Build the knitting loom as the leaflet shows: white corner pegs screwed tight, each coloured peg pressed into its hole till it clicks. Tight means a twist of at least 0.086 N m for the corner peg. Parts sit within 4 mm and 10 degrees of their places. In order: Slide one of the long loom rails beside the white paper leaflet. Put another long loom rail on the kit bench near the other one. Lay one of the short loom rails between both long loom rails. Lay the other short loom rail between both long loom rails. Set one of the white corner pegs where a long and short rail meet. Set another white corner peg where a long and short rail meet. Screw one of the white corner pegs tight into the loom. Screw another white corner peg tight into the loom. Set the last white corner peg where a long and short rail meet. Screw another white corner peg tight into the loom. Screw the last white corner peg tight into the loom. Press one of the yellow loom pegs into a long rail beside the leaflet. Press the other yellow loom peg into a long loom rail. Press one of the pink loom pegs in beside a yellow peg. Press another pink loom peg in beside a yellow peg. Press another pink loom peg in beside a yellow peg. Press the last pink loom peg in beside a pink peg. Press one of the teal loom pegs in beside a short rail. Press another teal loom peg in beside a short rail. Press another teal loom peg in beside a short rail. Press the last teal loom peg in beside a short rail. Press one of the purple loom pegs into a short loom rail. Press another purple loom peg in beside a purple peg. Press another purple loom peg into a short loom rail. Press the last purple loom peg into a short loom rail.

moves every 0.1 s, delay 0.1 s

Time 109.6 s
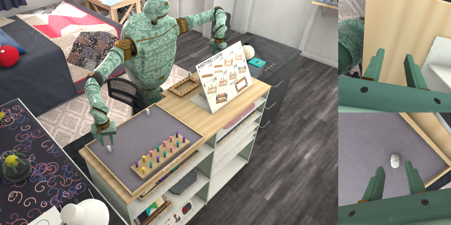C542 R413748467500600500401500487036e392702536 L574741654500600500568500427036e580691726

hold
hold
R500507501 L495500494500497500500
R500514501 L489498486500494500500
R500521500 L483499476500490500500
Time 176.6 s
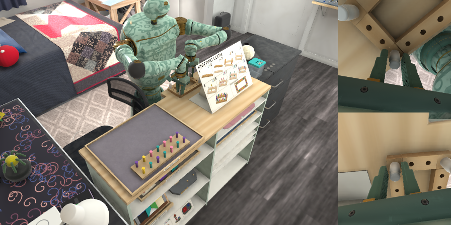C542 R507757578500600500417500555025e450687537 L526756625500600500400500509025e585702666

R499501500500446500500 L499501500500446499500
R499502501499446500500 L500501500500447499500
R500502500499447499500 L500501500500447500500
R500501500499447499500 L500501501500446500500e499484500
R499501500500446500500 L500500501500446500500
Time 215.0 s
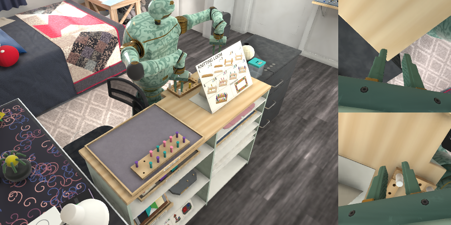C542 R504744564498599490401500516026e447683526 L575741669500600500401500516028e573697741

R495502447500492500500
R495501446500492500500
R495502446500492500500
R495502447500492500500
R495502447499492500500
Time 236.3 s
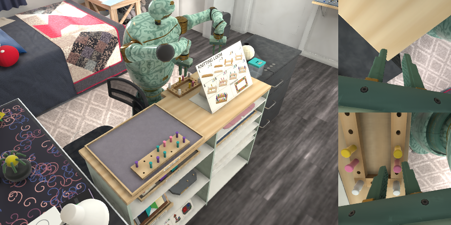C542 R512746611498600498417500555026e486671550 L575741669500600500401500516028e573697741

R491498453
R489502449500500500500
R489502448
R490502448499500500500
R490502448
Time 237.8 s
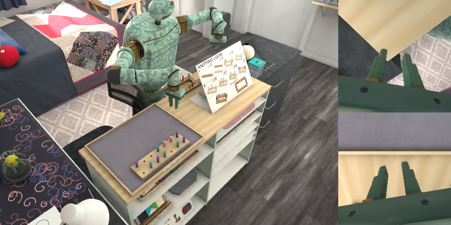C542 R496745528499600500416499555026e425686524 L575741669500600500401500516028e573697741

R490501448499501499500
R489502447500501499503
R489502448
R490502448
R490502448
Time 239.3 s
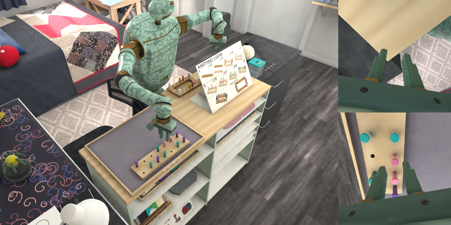C542 R484745471500600500417500556029e433693523 L575741669500600500401500516028e573697741

R500510500
R499517499e501502500
R499519499
R499517500
R500510500
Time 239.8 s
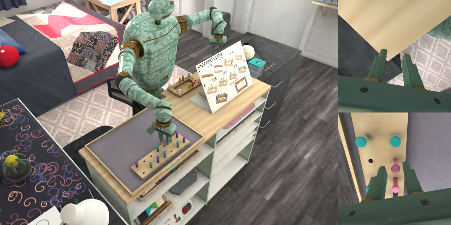C542 R484753471500600500417500556029e434695523 L575741669500600500401500516028e573697741

hold
hold
R499501501500500500471
hold
hold
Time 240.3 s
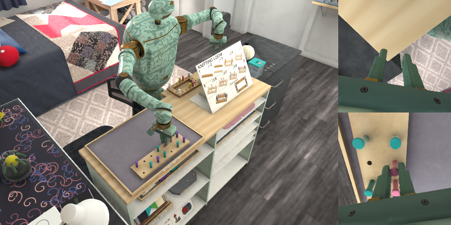C542 R484753471500600500417500556014e434695523 L575741669500600500401500516028e573697741

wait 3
R500492500
R500482501
R501472507
R502468515
R506477530
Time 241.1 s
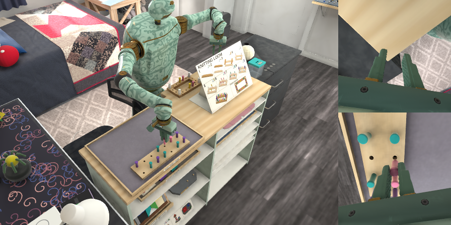C542 R484746472500600500417500556014e432692523 L575741669500600500401500516028e573697741

R509489543
R510497550e482491502
R509500552
R509501552
R510501552
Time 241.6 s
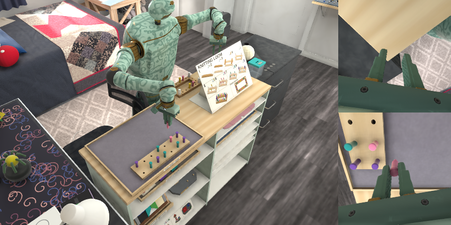C542 R489739494500600499417501556014e423688524 L575741669500600500401500516028e573697741

R510502552
R510502552
R510501552
R511501552
R510502552
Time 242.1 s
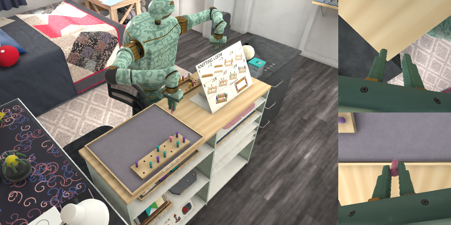C542 R495739522500600499417500556014e422686525 L575741669500600500401500516028e573697741

R510502552e518486501
R510501552
R510501552
R511502552
R513501552
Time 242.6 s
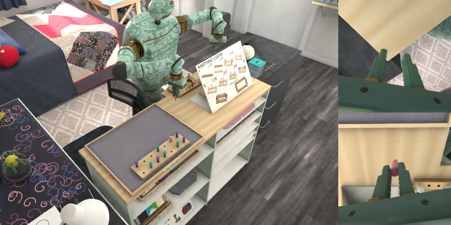C542 R501739553499600499417500556014e437679525 L575741669500600500401500516028e573697741

R514501551
R516501550
R520502549502499499500
R524503545
R523511536501500500500
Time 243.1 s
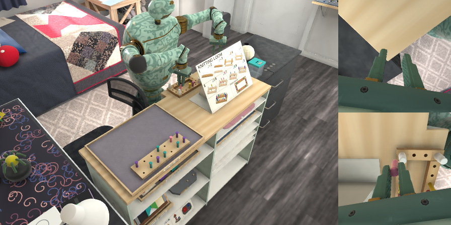C542 R509739577500600499417500555014e455674530 L575741669500600500401500516028e573697741

R518519526
R510521514
R504518505
R501511502
R500505501
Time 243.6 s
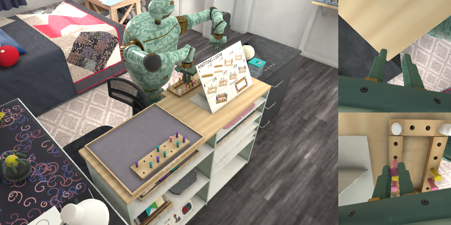C542 R517747588499600500417500556014e471677536 L575741669500600500401500516028e573697741

hold
hold
R499505500
R499510500
R499512500
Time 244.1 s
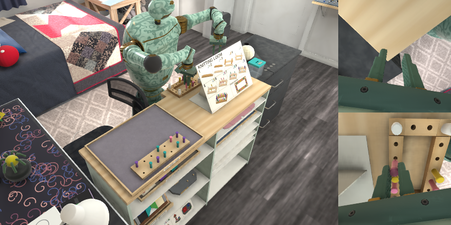C542 R518748588500600500417500555014e471678536 L575741669500600500401500516028e573697741

R500512500
R500514501
R499517501
R499514501
R499509500
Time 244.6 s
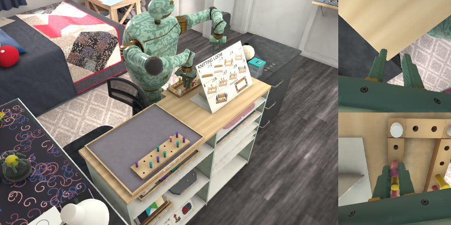C542 R518754588500600499417501555014e472682535 L575741669500600500401500516028e573697741

R499504500
R499499500
R499498500
hold
hold
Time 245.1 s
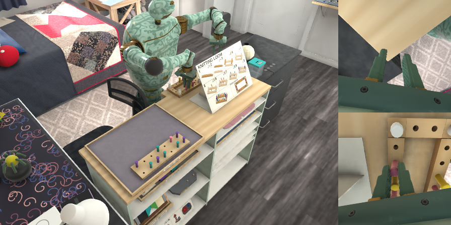C542 R517753588500600500417500555014e472681535 L575741669500600500401500516028e573697741

hold
R500502501
R500504501500500500512
hold
hold
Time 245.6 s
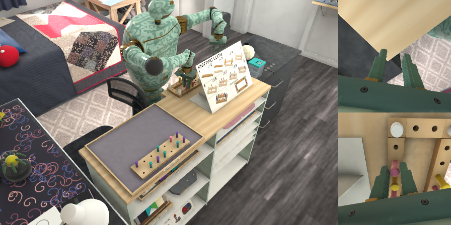C542 R517754588500600500417500555026e472681535 L575741669500600500401500516028e573697741

hold
R499500500
R499492500
R498483498
R491479490
R483480479
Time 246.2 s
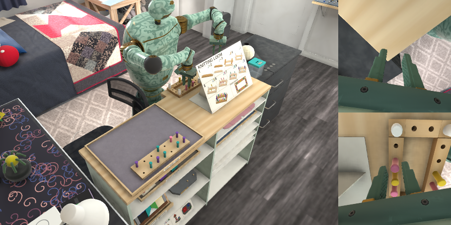C542 R516747586500600500417500555026e468677534 L575741669500600500401500516028e573697741

R477489466
R476497457
R480501452
R484502449
R488502448
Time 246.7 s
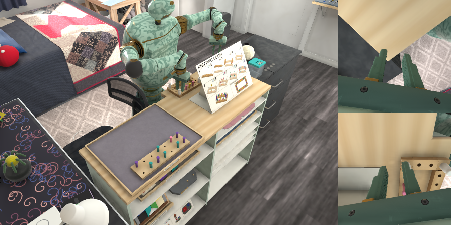C542 R506744566500600501417500555026e448679527 L575741669500600500401500516028e573697741

R490502447
R491503447
R492503447
R493502446
R493502446
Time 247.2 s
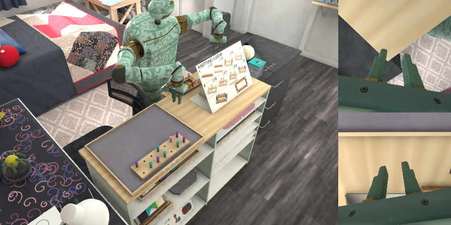C542 R500744537500600501417499555026e430685524 L575741669500600500401500516028e573697741

R492502447
R492502447
R493502447
R493502446498499500503
R493502446
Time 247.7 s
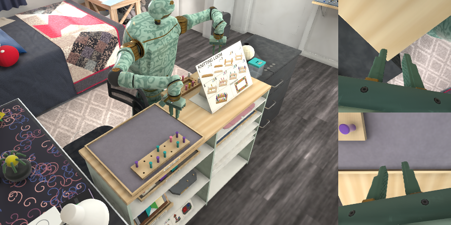C542 R496745508500600501417499555026e425689524 L575741669500600500401500516028e573697741

R493502447
R493503452
R494502458e516500499
R495502469e513497500
R497501479
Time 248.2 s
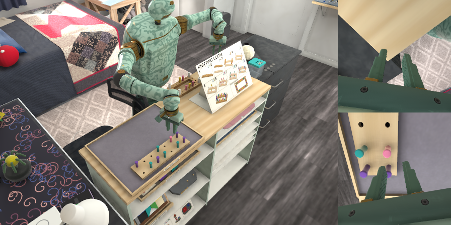C542 R492745483500600501416499555029e432691523 L575741669500600500401500516028e573697741

R499501489
hold
hold
hold
R499509500
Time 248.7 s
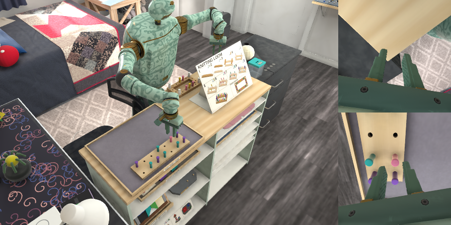C542 R492745479500600500416500554029e435691523 L575741669500600500401500516028e573697741

R499518500
R500520500
R500516500
R500509500
hold
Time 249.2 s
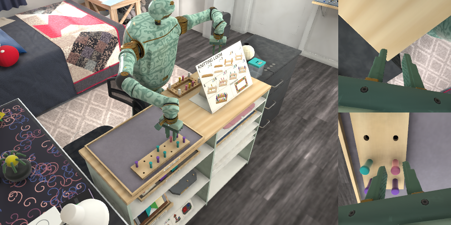C542 R492753479500600500416500554029e435694523 L575741669500600500401500516028e573697741

hold
R499501500500500500471
R499501500
hold
hold
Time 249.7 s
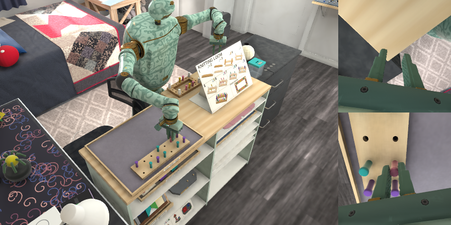C542 R492753479500600500416500554014e435695523 L575741669500600500401500516028e573697741

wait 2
R500491501
R500481502
R500472508
R501468517
R502477532
